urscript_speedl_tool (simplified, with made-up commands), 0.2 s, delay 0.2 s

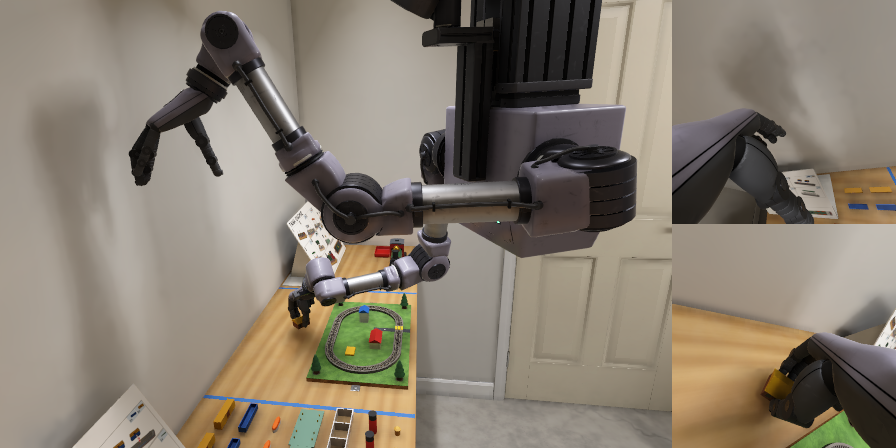R -145 689 1179, 0 100 1, -62 0 79, 27, tips 15 26 124, 22 69 125, 5 69 125, -12 42 56, -27 39 52. L -267 121 704, 0 100 0, 97 0 23, 96, tips 15 12 123, 26 -105 124, 5 -106 125, -16 -106 122, -40 -102 103. Base. Camera 1606, -2 30 95, 100 5 0

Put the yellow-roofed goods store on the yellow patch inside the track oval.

right: speedl(in_tool([-0.010, -0.242, 0.007, 0.00, 0.00, -0.93]), a=5)
right: rq_move(222)
right: set_thumb([0.000, 0.000, 0.000])
right: set_index([0.000, 0.000, 0.000])
right: set_middle([0.000, 0.000, 0.000])
right: set_ring([0.000, 0.000, 0.000])
right: set_little([-0.001, 0.006, -0.006])
left: speedl(in_tool([0.000, 0.000, 0.000, 0.00, 0.00, 0.00]), a=5)
left: rq_move(0)
left: set_thumb([0.000, 0.000, 0.000])
left: set_index([0.000, 0.000, 0.000])
left: set_middle([0.000, 0.000, 0.000])
left: set_ring([0.000, 0.000, 0.000])
left: set_little([0.000, 0.000, 0.000])
set_base([0.000, 0.000, 0.00])
